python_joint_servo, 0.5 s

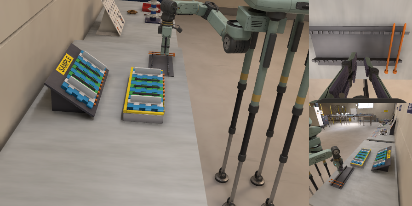R joints 78 101 -72 123 -71 98 -130, 595 -90 85, 0 1 -100, -2 -100 -1, 18. Torso joints 619. Base. Camera 716 1834 769, -4 -88 -47, -100 1 7
arm.servo_j([1.353, 1.765, -1.263, 2.146, -1.233, 1.709, -2.275])
arm.gripper.move(0.018)
torso.move(0.619)
base.move(0.000, 0.000, 0.000)

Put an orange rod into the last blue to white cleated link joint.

arm.servo_j([1.497, 1.750, -1.323, 2.060, -1.295, 1.700, -2.520])
torso.move(0.618)
